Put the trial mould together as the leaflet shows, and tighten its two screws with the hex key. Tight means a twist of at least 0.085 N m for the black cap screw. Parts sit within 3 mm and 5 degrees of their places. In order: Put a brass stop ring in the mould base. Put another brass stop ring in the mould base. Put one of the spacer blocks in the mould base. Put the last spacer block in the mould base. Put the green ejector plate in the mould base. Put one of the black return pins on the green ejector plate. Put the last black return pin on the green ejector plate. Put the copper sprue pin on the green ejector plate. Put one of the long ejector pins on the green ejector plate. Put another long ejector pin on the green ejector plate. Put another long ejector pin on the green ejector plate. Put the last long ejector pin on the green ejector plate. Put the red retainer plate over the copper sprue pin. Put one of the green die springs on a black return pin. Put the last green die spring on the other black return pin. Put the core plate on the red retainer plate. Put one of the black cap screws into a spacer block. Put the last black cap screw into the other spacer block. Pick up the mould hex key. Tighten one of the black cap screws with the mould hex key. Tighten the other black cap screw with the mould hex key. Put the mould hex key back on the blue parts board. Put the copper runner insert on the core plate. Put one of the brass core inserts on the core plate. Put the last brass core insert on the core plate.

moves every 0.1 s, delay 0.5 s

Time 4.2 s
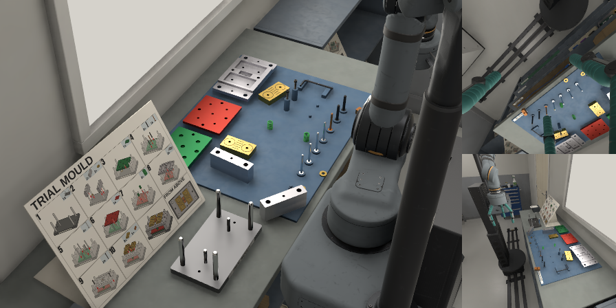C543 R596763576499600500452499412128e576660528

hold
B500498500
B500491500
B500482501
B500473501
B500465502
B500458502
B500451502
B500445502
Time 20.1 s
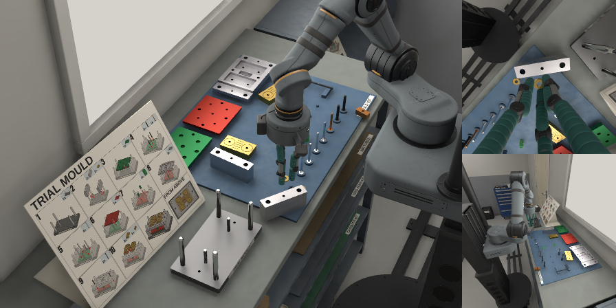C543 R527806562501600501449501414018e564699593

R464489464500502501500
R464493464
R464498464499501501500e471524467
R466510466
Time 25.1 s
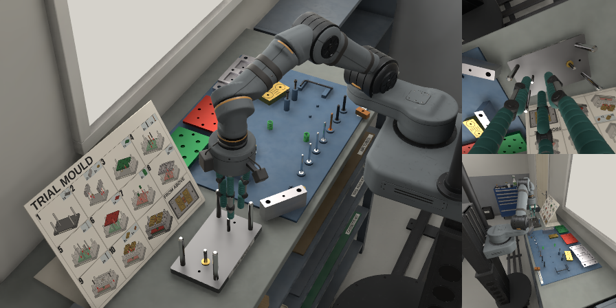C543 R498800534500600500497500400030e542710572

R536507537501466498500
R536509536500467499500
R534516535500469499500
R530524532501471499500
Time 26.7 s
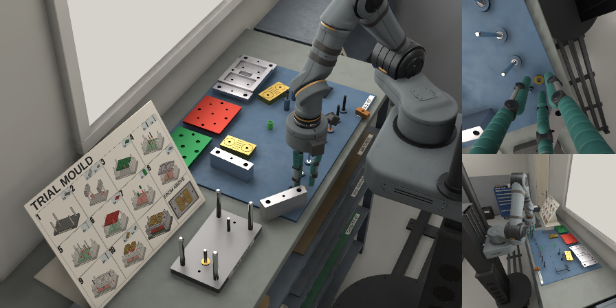C543 R542824579501600500598499482030e567700597

R499511500499500500500e496510498
R500510500
R501506500
hold
hold
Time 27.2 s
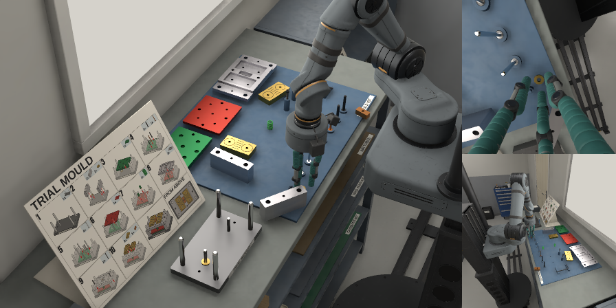C543 R542825579501600500598499482030e566700596

R500500500500500500477
hold
hold
hold
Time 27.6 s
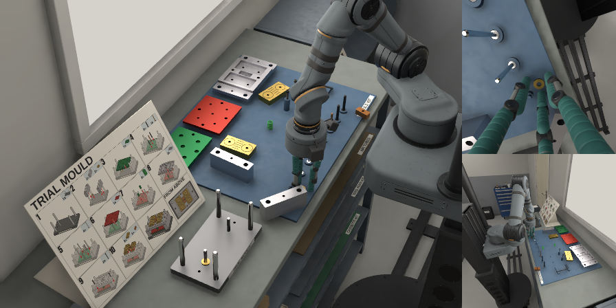C543 R542829579501600499598499482030e565703595

hold
hold
hold
hold
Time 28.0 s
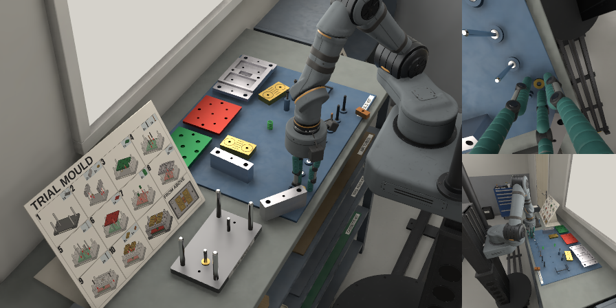C543 R542829579501600500598499482023e565703595

R500492500
R499483499
R494472495
R487465490500499500500
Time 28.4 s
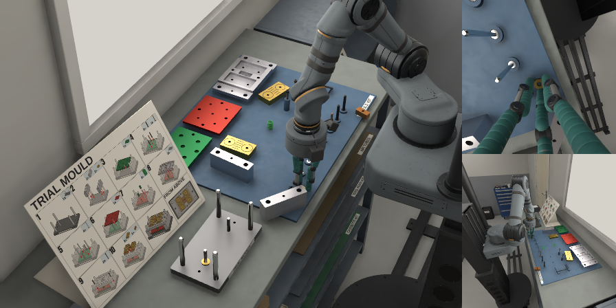C543 R542829579501600500598499482018e565703595

R476469482501498500500
R467476473501498500500
R462481469501498500500
R460484468500497500500
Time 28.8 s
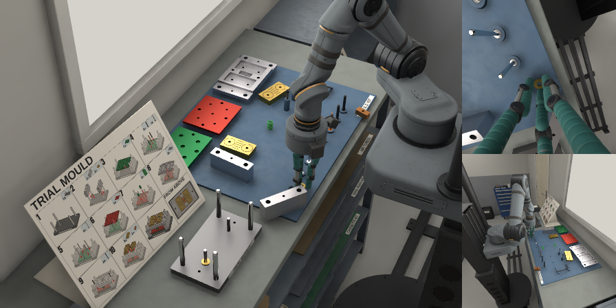C543 R542825578501600499598499482018e567701597

R460485468500497501500
R460485468500498501500
R460484468500498501500
R460485468500497501500
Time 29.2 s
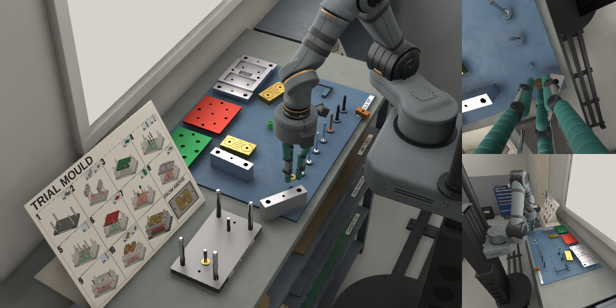C543 R530811569501600500599499485018e563698595

R460491468500497501500
R463501470500498501500
R475520480500498501500
R488535490
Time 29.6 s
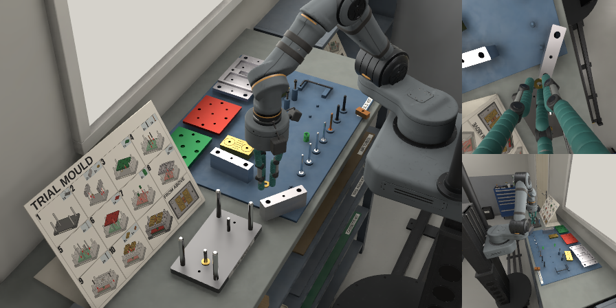C543 R512804555501600500599499488018e551701585

R496532497e494519497
R499521500e499511501
R500510501
hold
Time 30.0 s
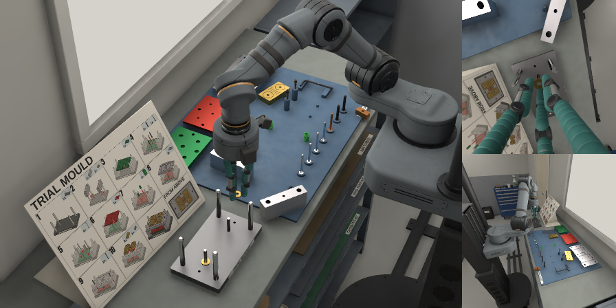C543 R497801543502600500600498492018e541707576

hold
hold
hold
R500503500
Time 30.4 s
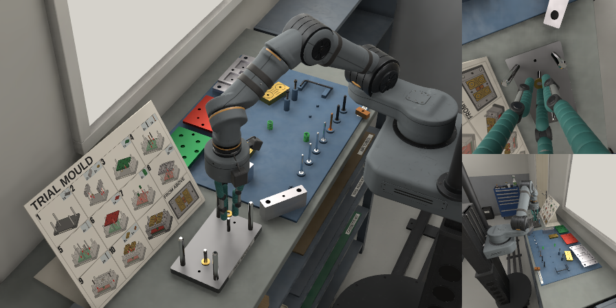C543 R494813541501600500600499493018e537714573

R501505500
R501506500
R500506500
R500506500
R500505500
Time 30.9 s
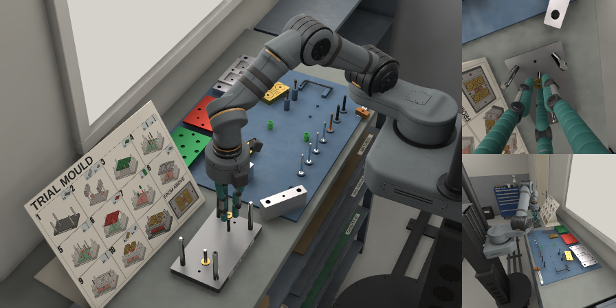C543 R494814541501600500600499493018e537714573

R500503500
hold
hold
R500505500
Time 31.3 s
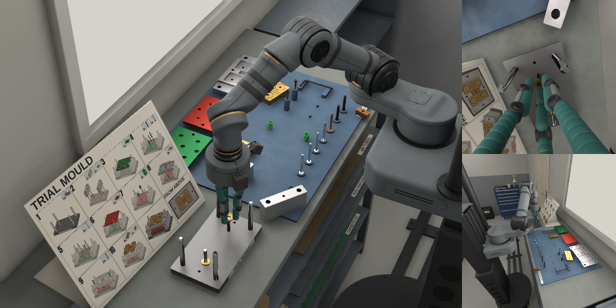C543 R494816541501600500600499493018e536715573

R500512500
R500517499
R500518499
R500514500
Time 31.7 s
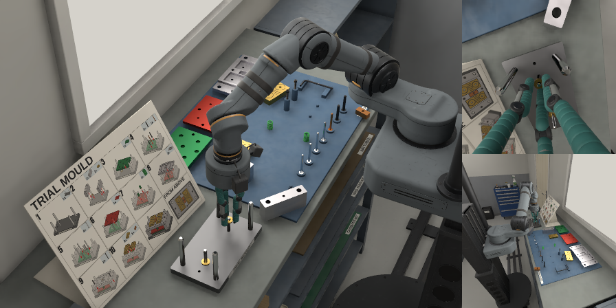C543 R494818541501600500600499493018e536716572

R500509500500500500512
R500504500
hold
hold
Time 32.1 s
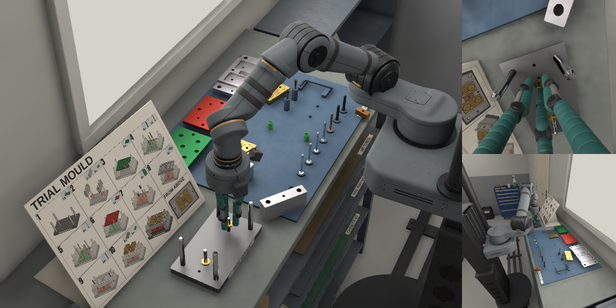C543 R494823541501600500600499493018e535718571

hold
hold
R500492500
R500482500
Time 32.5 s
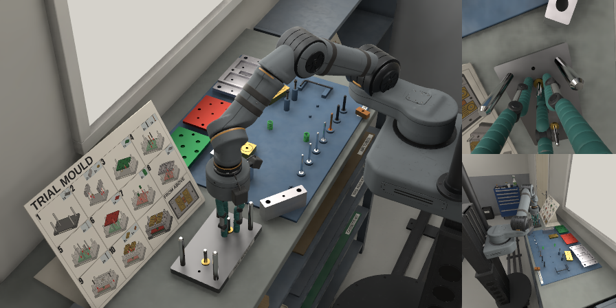C543 R494827541501600500600499493025e534721571

R500468500
R501458501
R500451504
R500452510500500500531
R499468526
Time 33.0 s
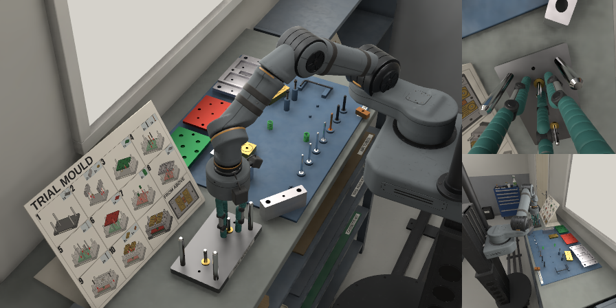C543 R494826541501600500600499493030e534720571

R499487543
R499500553
R499506554
R499509553
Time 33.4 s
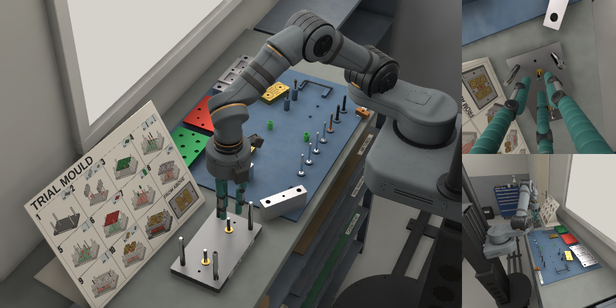C543 R494808542500600500600500493030e538711574

R499509553
R499509553e504503530
R499510553501499500500
R500515547
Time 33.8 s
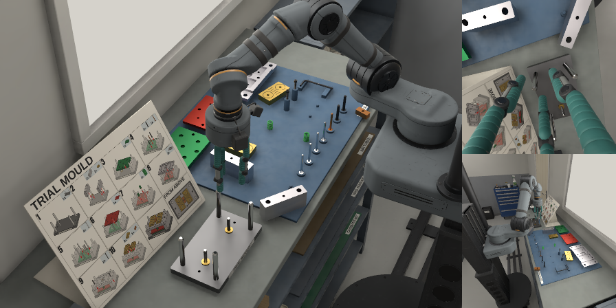C543 R494800558500600499600500493054e543705586

R499520538
R499521523
R499517510
R500509502
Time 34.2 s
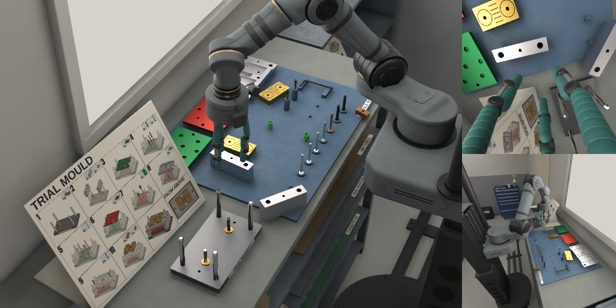C543 R494804582500600499600500493061e545704599

R500502499500500500500
hold
hold
R500507500
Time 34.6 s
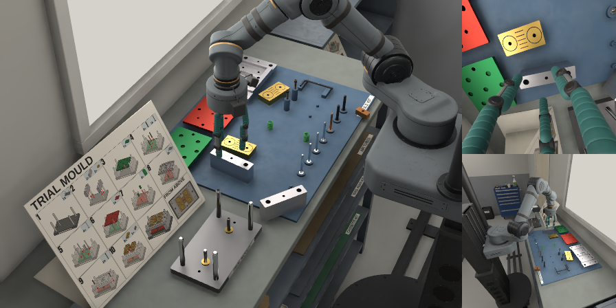C543 R494812598501600499600499494061e544707608

R500514500
R500516500
R500514500
R501509500
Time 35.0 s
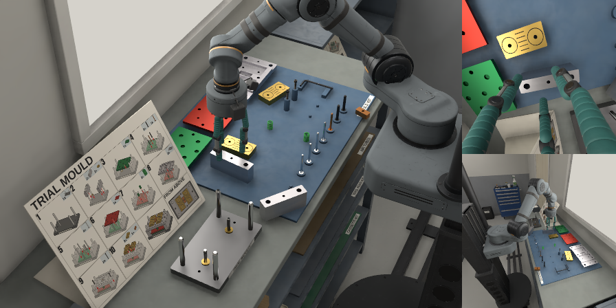C543 R494814599501600499600499494061e543708608

hold
hold
R500500500500500500467
hold
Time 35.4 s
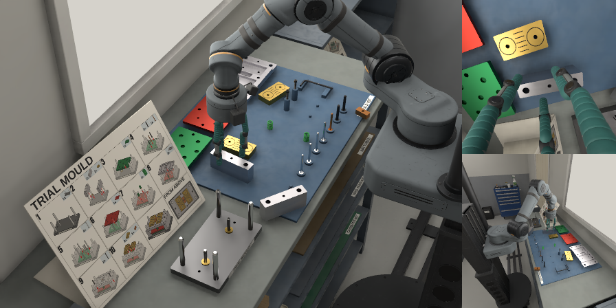C543 R494819599501600500600499494061e541711608

hold
hold
hold
hold
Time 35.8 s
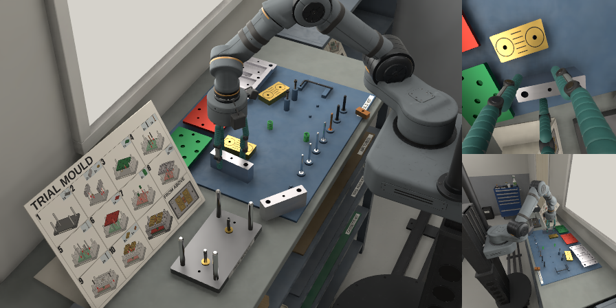C543 R494821599501600500600499494060e540712608

hold
hold
hold
hold
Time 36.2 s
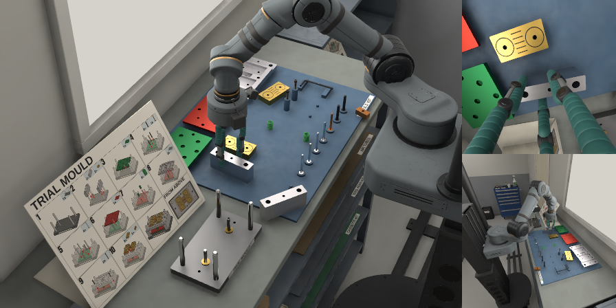C543 R494821599501600500600499494042e540712608

R500492500
R500483499
R500470493
R501462484500499500500
R500464471500498500500
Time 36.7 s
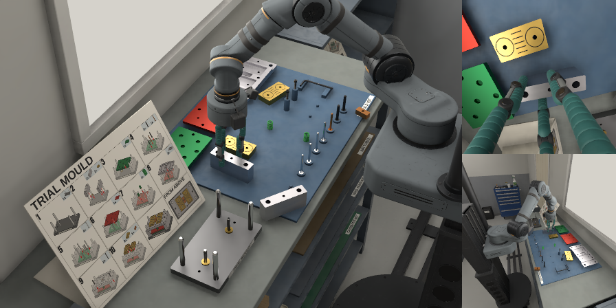C543 R494821599501600500600499494041e540712608

R501472459500498500500
R501478452500498500500
R501480450500497500500
R502481451500497500500
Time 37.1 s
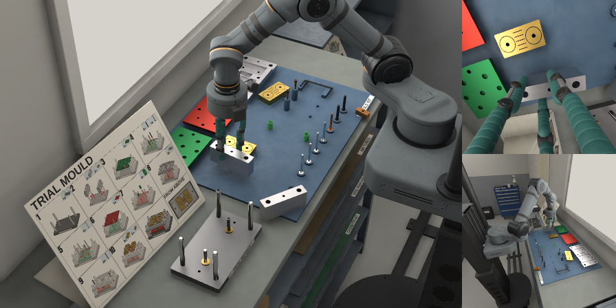C543 R494812597501600499600499494041e543708607

R502482451499497500500
R501484454
R501487459500498500500
R501496471500498500500
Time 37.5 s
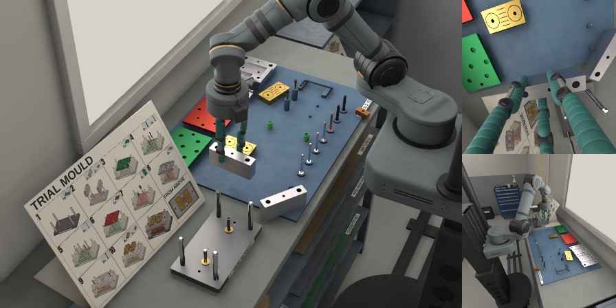C543 R494800579500600500600500498041e545703599

R501504484
R500504494
hold
hold
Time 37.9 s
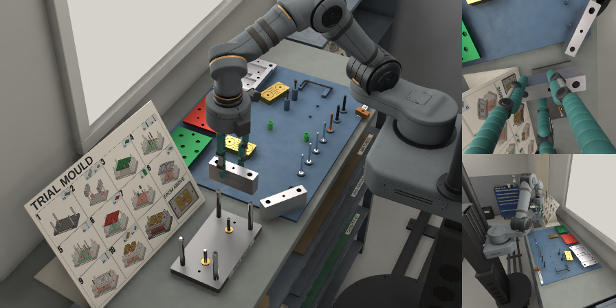C543 R495793558500600500600500501041e544702587

hold
R501500500
R501503500
R502504500
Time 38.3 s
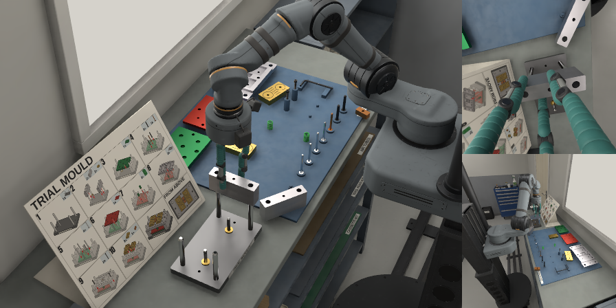C543 R495794551500600500600500503041e543704581

R502504499
R501504500
R500504500
R500504500
hold
